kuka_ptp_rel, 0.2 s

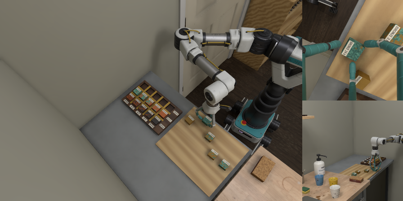R joints 100 63 -89 133 96 -93 80, 464 -232 40, 0 0 -100, 99 -17 0, 56, tips 0 -34 199, 29 17 200, -30 17 200. Torso joints 287. Base. Camera 965 -90 1145, -33 -37 -87, -61 79 -11

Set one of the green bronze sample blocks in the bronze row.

PTP_REL {A1 -0.34, A2 -0.04, A3 -0.16, A4 -0.01, A5 -0.43, A6 0.23, A7 0.01}
GRIP(56.0)
